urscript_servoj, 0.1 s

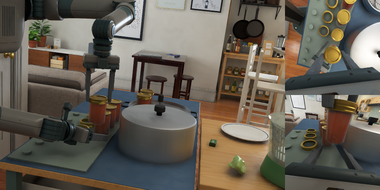R joints 49 22 -75 72 -51 42 -88, 609 99 41, -5 94 -34, 100 5 0, 86. L joints 96 26 -105 98 94 -77 -149, 611 98 190, 0 0 -100, 64 77 0, 73. Torso joints 855. Base. Camera 1390 -833 535, -51 82 -25, 83 55 10
servoj([0.8549, 0.3821, -1.3066, 1.2548, -0.8949, 0.7395, -1.5284]) # right
rq_move(85) # right
servoj([1.6772, 0.4538, -1.8308, 1.7148, 1.6346, -1.3439, -2.5961]) # left
rq_move(110) # left
set_torso([0.855])
set_base([0.000, 0.000, 0.0000])

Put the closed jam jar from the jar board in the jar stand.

servoj([0.8461, 0.4048, -1.3133, 1.2960, -0.9022, 0.7201, -1.5182]) # right
servoj([1.7720, 0.5513, -1.8149, 1.7438, 1.7152, -1.4042, -2.2502]) # left
rq_move(129) # left
set_torso([0.856])
set_base([0.000, 0.000, -0.0004])
